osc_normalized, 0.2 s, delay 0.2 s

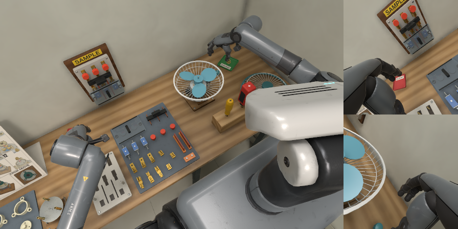R 637 -385 151, 1 0 -100, 90 43 1, 68, tips 17 4 123, 27 89 124, 6 89 124, -13 40 67. L 479 297 246, 1 0 -100, -100 -5 -1, 96, tips 17 13 122, 29 -106 123, 6 -107 125, -13 -40 67. Base. Camera 58 140 928, 47 -18 -87, -50 -86 -9

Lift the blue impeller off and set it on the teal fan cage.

[-0.047, 0.130, 0.117, 0.010, -0.012, -0.024, -0.42, 0.000, 0.000, 0.000, 0.000, 0.000, 0.000, 0.000, 0.000, 0.000, 0.000, 0.000, 0.000, 0.000, 0.000, 0.000, 0.000, 0.000, 0.000, -1.00, 0.000, 0.000, 0.000, 0.000, 0.000, 0.000, 0.000, 0.000, 0.000, 0.000, 0.000, 0.000, 0.000, 0.000, 0.000]
